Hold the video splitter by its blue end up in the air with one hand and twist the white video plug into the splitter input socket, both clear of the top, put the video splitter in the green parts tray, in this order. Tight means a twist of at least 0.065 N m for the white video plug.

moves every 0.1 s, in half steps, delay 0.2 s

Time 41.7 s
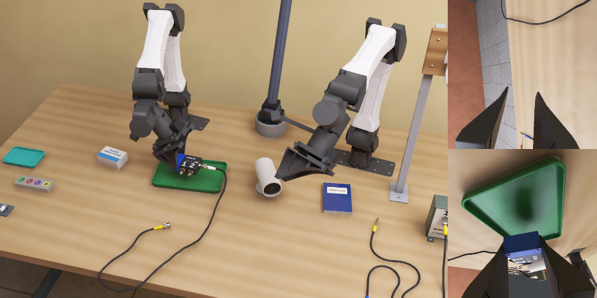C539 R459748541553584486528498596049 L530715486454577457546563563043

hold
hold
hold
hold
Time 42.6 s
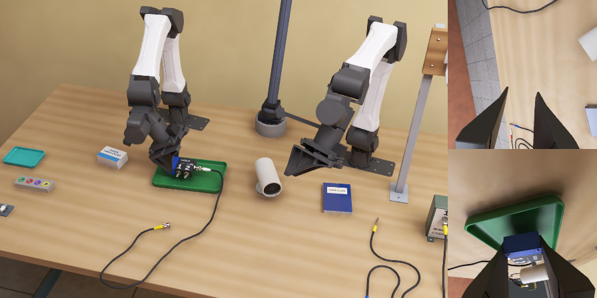C539 R457752542552585489523499597049 L534717489459583461550556566043

R505508492490498497500
R505510492
R505512492
R505512490
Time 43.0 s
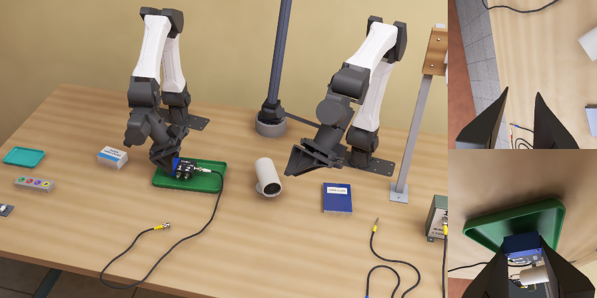C539 R457753543552584488523500597049 L534717489459583461550556566043

R505512490
R505512490
R505514492
R506514494
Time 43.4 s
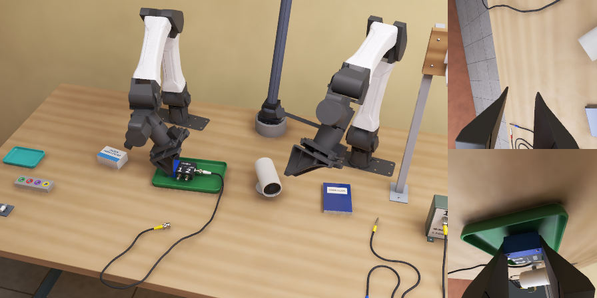C539 R457755543552584487523501597049 L534717489459583461550556566043

R506514494
R500500500500500500500 L500500500500500500500
hold
hold
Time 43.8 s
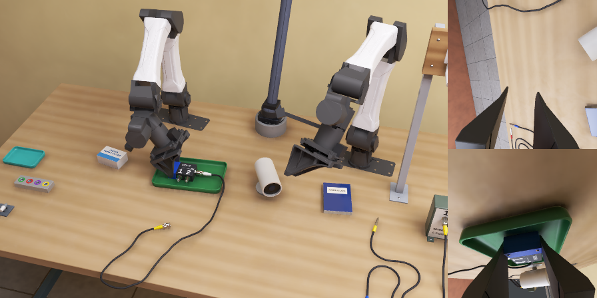C539 R458756542553584486523502597049 L534717490459583461550556566043

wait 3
R500498500503502503517
R501494502505504502500
R498480501
R493462505
R487440511504504501500
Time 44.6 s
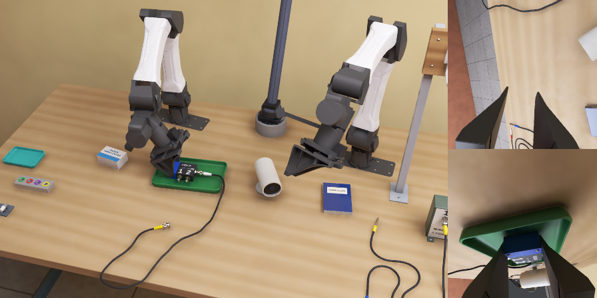C539 R458756542552584486523502597049 L534717490459583461550556566043

R482424526
R479414552
R479412576
R484422591
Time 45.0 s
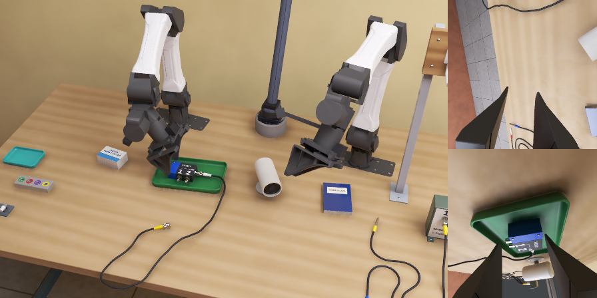C539 R455747541551584483526504597066 L534717490459583461550556566043

R490436589
R498460571
R501478549
hold
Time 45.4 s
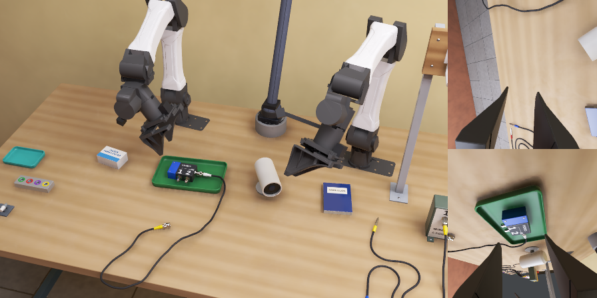C539 R452735550551584483527503596066 L534717490459583461550556566043

hold
hold
R499498504
hold
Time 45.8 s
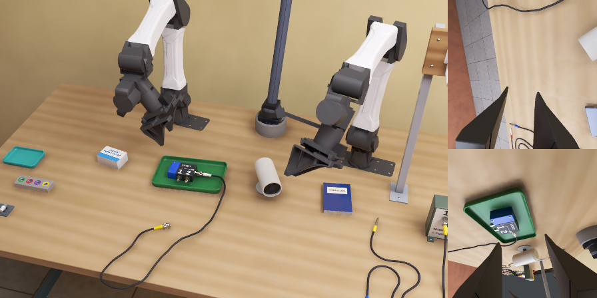C539 R452734555552584487525499597066 L534717490459583461550556566043

hold
R499498503
hold
hold
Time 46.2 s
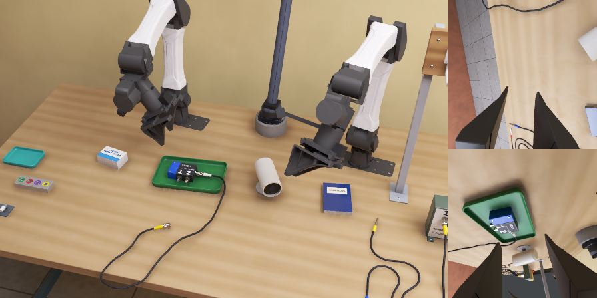C539 R453734555552584487525500597066 L534717490459583461550556566043

hold
hold
hold
hold
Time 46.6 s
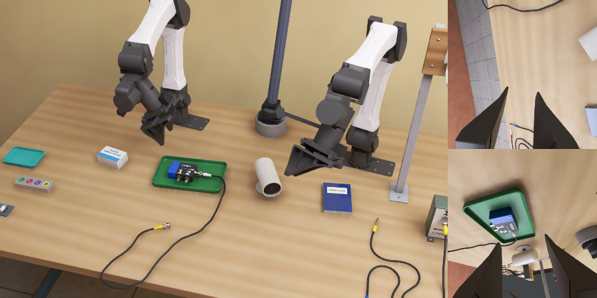C539 R453734555552584487525499597066 L534717490459583461550556566043

done
